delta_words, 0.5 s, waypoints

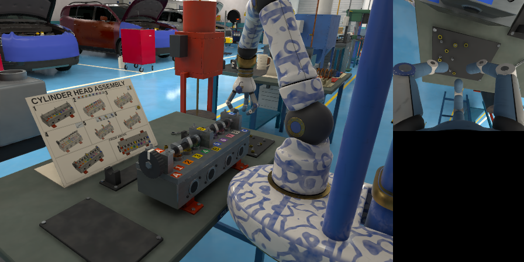R 193 354 1109, 1 100 1, -62 0 79, 35, tips 0 -29 133, 21 12 132, -20 12 133. Base. Camera 507, 1 37 93, 100 -2 0

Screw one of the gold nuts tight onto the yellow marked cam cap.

R right 20 down 29 away 33 ccw 9 close 12t500508498i496497499m505497499 B500500500
